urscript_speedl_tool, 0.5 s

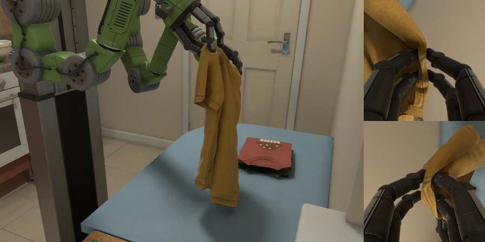R 71 115 771, 67 71 -20, -63 70 33, 0, tips 20 -1 146, 18 9 149, -18 6 148, -18 -10 148. L 153 218 928, 66 56 -50, 74 -60 31, 0, tips 19 6 148, 18 -10 148, -18 -8 148, -18 6 148. Base. Camera 574, 0 36 93, 100 0 0

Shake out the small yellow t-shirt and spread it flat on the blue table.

speedl(in_tool([0.048, 0.000, 0.028, -0.02, 0.00, 0.06]), a=5) # right
rq_move(255) # right
set_thumb([0.000, 0.000, 0.000]) # right
set_index([0.000, 0.000, 0.000]) # right
set_middle([0.000, 0.000, 0.000]) # right
set_ring([0.000, 0.000, 0.000]) # right
speedl(in_tool([-0.038, 0.069, -0.001, 0.25, -0.05, 0.59]), a=5) # left
rq_move(255) # left
set_thumb([0.000, 0.000, 0.000]) # left
set_index([0.000, 0.000, 0.000]) # left
set_middle([0.000, 0.000, 0.000]) # left
set_ring([0.000, 0.000, 0.000]) # left
set_base([0.000, 0.000, 0.000])
